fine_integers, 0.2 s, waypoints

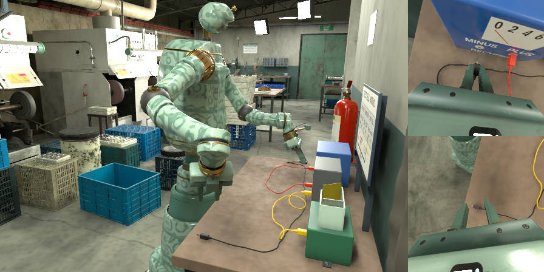R 162 -621 135, -12 48 -87, 97 25 0, 36. L 513 23 53, 49 -11 -87, -21 -98 1, 13. Base. Camera 284 -1446 510, -16 96 -23, 99 16 0
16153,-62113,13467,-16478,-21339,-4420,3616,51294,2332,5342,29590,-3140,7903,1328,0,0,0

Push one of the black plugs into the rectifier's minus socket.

16150,-62093,13489,-16479,-21339,-4422,3616,51461,2313,5302,29626,-3000,7868,39,-2,-3,-1
